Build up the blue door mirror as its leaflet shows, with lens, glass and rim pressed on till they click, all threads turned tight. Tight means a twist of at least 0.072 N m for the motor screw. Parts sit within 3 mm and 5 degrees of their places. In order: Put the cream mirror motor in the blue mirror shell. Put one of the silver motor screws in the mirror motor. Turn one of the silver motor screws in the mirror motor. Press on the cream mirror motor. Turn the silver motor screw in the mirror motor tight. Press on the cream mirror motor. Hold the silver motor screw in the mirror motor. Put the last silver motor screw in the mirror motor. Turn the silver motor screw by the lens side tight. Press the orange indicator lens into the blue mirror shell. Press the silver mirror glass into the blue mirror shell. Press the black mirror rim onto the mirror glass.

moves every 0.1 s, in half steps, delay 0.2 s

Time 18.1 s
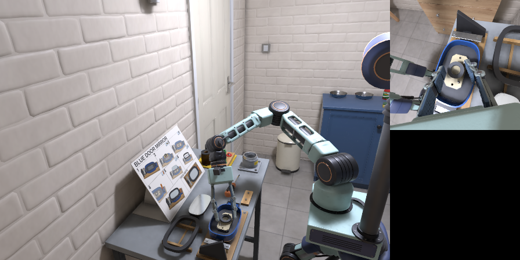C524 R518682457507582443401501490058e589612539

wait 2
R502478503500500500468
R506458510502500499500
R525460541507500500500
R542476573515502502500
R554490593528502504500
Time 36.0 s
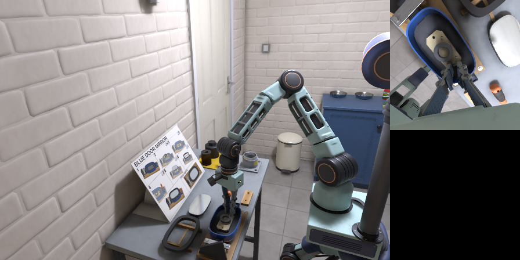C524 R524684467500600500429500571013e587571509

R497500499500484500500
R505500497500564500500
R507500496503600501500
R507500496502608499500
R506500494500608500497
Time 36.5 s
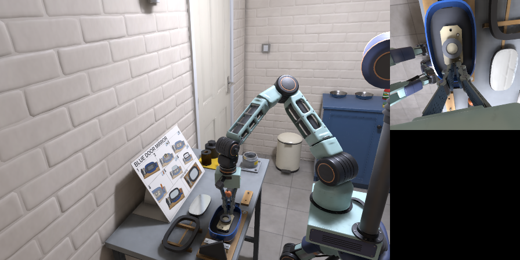C524 R523684467500600500406500533008e586575514

R505500492500606500500
R502500492502606499500
R500500493502592499505
R500500500500516500500e501500497
R499500505500434500500
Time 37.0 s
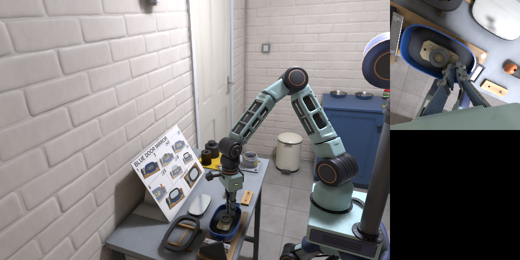C524 R524684465500600500479500598007e588564499

R496500509500398500500
R495500508500394500500
R495500508500396500500
R494500506498394501500
R492500502498392501500
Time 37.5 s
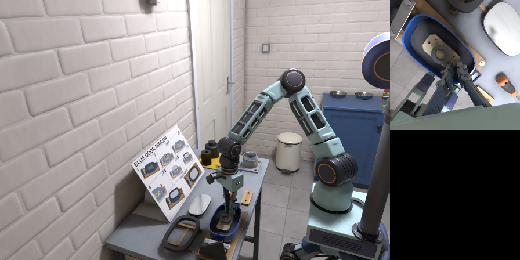C524 R524684466500600500437500578012e588569506

R494500501500410500495
R498500501500484500500
R504500500500564500500
R508500498502600499497
R507500496502608499500
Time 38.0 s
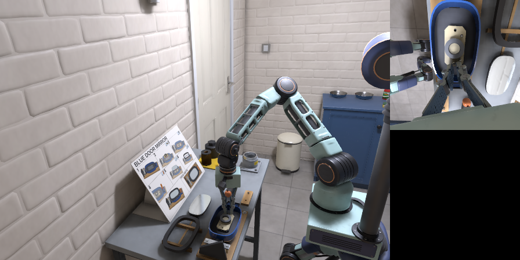C524 R522684467500600500401500516008e586578516

R506500494502608499500
R505500492502606499500
R503500493500606500500
R501500495500590500505
R500500500502516499500
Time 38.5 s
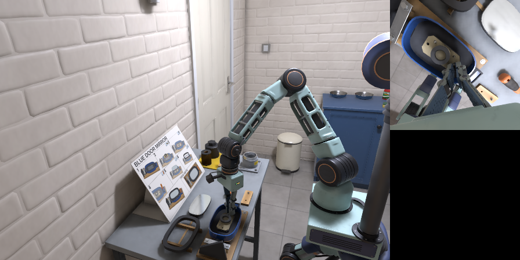C524 R524684466500600500460500592007e588567502

R499500505500436500500
R498500508500400500500
R497500507500394500500
R493500504500392500500
R492502507498394501500
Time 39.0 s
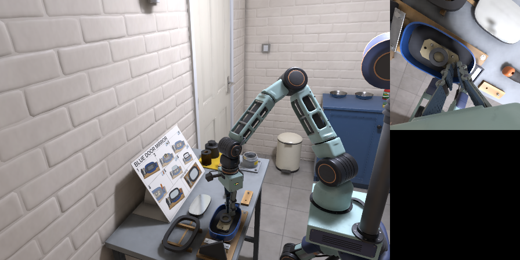C524 R524684466500600500455500589012e588567503

R493502504498394501500
R494500501500410500495
R497500499500484500500
R503500498500564500500
R510500497502600499500
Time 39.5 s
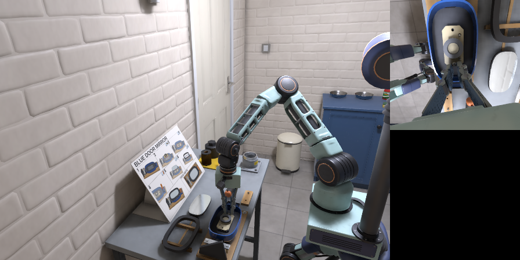C524 R522684467500600500401500513012e586579516

R509500495502606499500
R506500494500606500500e509462453
R505498492500604500497e507466454
R503498493500606500500e505466447
R500498493502590499505
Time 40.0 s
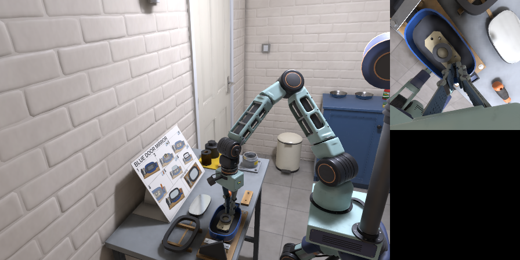C524 R524684466500600500434500575008e588569506

R499498498502516499500
R499500505501436502500
R499502510498400501500
R498500508500394500500
R494500506500394500500
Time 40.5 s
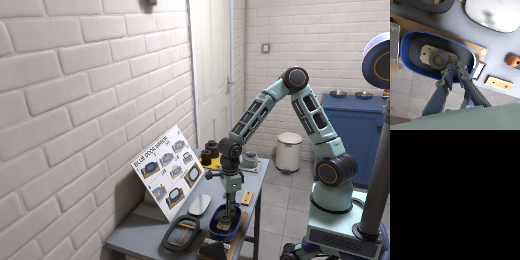C524 R524684465500600500472500596013e588565500

R493500504500396500500
R490500503500394500500
R492500502500408500494
R498500501500484500500
R506500499500564500500
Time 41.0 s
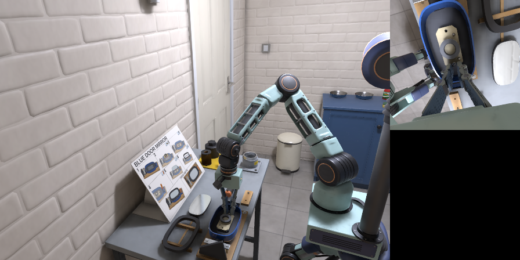C524 R523684467500600500404500528013e586577515

R508500498500600500500
R507500496500606500500
R506500494502606499497
R505500492502606499500
R503500493500606500500
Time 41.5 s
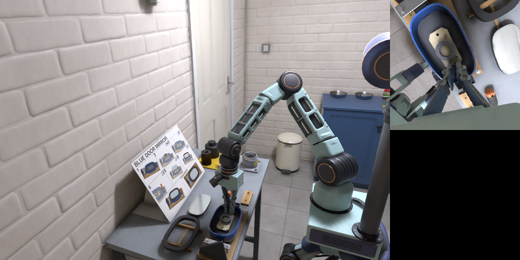C524 R524684467500600500427500568008e588571509

R500500493500598500500
R500500496502562499500
hold
R498500501500502500500
hold
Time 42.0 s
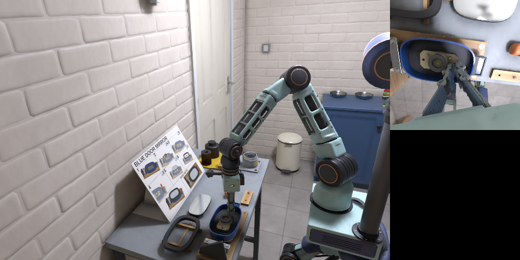C524 R524684465500600500504500600007e588563496

R498500501500492500505
R499500505500456500500
R498500508500416500500e500526547
R500502507498398501500
R497500507498396501500
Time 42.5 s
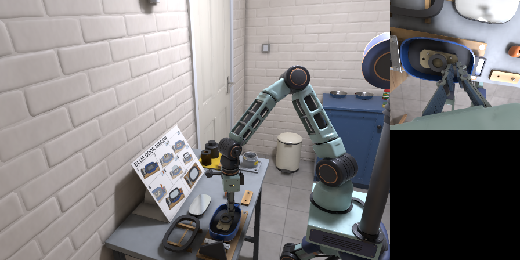C524 R524684465500600500499500600010e588564498

R494500506500396500500
R493500504500396500500
R493500504500396500500
R493500504500410500494
R498502501500484500500
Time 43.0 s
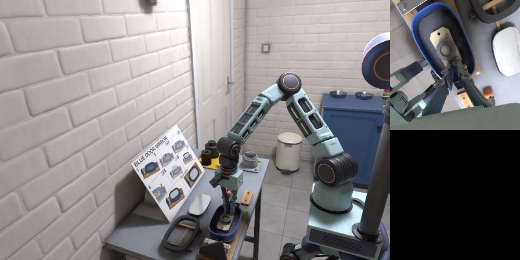C524 R523684467500600500412500548013e587574512

R505502497500562500500
R507500496501596502500
R506500494500602500500
R505500492500602500500
R502500492502602499500
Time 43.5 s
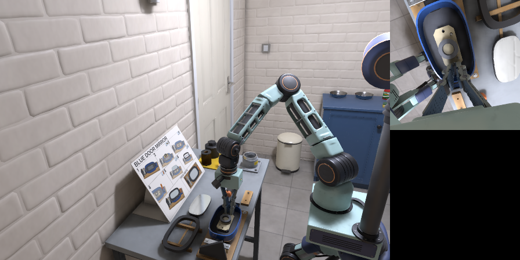C524 R523684467500600500415500553008e587574512

R502500492502604499500
R500500493500590500505
R499500498501514502500
R499500505500438500500
R498500508500404500500
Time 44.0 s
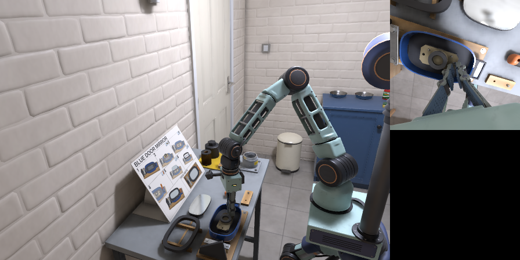C524 R524684465500600500492500600009e589564498

R495500508500396500500
R494500506500396500500
R494502506500398500500
R493500504500398500500
R492500502500412500494
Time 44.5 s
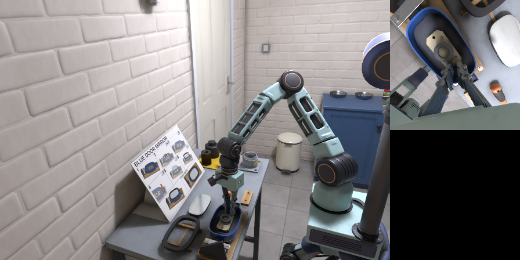C524 R523684467500600500423500564013e587572509

R498500501500486500500
R506500499500562500500e506478480
R508500498500596500500
R507500496500604500500
R506500494502602499497
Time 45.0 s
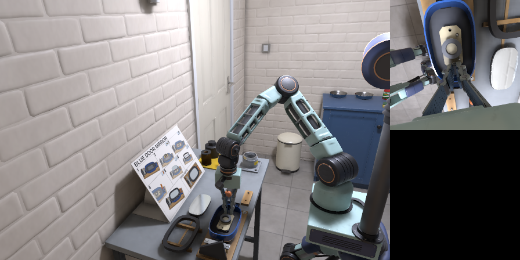C524 R523684467500600500406500535008e586576514

R505500492502602499500
R503500493500602500500
R501500495500588500505
R500500500500516500500
R499500505500438500500
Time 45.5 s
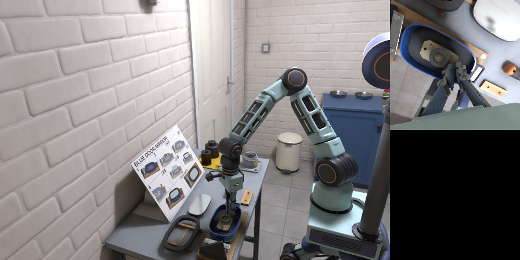C524 R524684465500600500476500597007e588566501

R498500508500404500500
R495500508500398500500
R494502506500398500500
R493502504500398500500
R492500502500398500500
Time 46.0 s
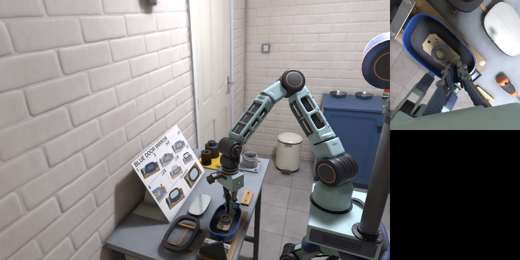C524 R524684466500600500437500577012e588570507

R494500501500412500495
R498500501500484500500
R506500499500562500500
R508500498500598500497
R507500496500602500500
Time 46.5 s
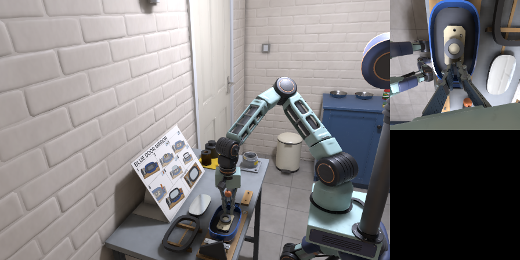C524 R522684467500600500401500514010e586579516

R506500494502602499500
R505500492502602499500
R503500493500602500500
R501500495500588500505
R500500500500516500500
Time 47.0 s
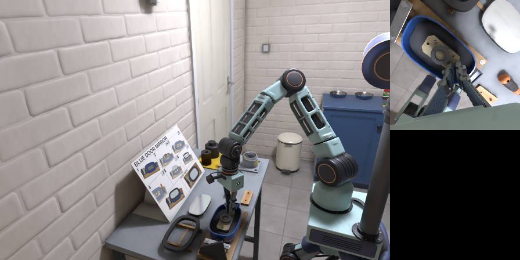C524 R524684466500600500449500586007e588567503

R499500505500438500500
R498500508500404500500
R495500508500398500500
R494500506500398500500
R493500504500398500500
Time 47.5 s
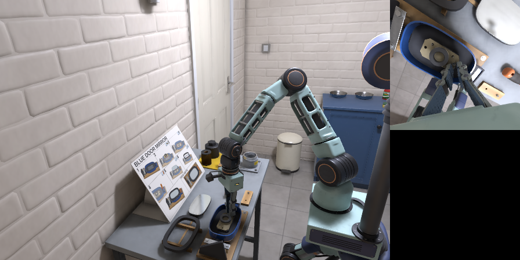C524 R524684466500600500462500592013e588568504

R492500502500398500500
R495502503500412500494
R499502503500484500500e497512511
R505500497500560500500
R507500496502596499500
